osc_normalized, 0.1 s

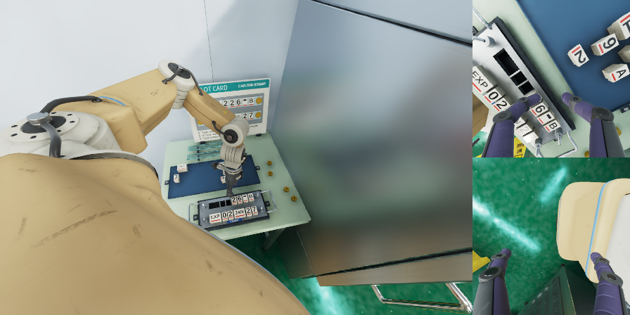R -3 -304 596, 0 0 -100, 0 100 0, 126, tips 0 -74 146, 0 74 147. L 303 289 913, 0 1 -100, 91 40 0, 33, tips 0 25 145, 0 -25 146. Base. Head 43 50. Camera 69 53 1523, 46 44 -77, 68 -73 0

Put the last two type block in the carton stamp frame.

[0.000, 0.000, 0.000, 0.000, 0.000, 0.000, -1.00, 0.000, 0.000, 0.000, 0.000, 0.000, 0.000, 0.022, 0.101, -0.007, -0.001, 0.001, -0.314, 0.45, 0.000, 0.000, 0.000, 0.000, 0.000, 0.000, 0.000, 0.000, 0.000, 0.000, 0.000]
